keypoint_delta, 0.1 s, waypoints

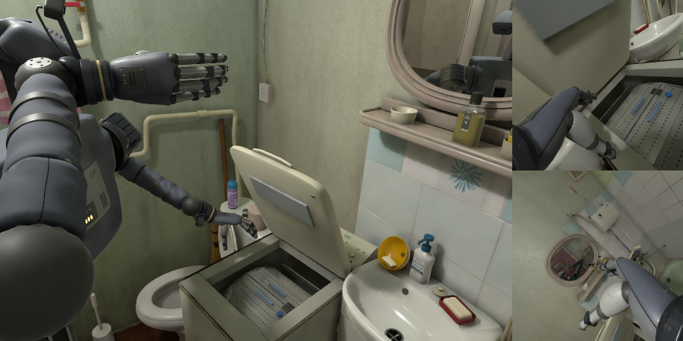R -108 92 622, 49 5 87, 87 -8 -49, 96, tips 15 -12 123, 21 106 124, 4 106 125, -13 107 122, -28 104 102. L -57 792 1069, 36 93 -8, -92 34 -19, 96, tips 15 12 123, 21 -106 124, 4 -106 126, -13 -107 122, -28 -104 102. Camera 1688, 0 43 90, 100 0 0

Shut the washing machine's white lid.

R500500500 L476475533513501499511486468t500500500i500500500m500500500
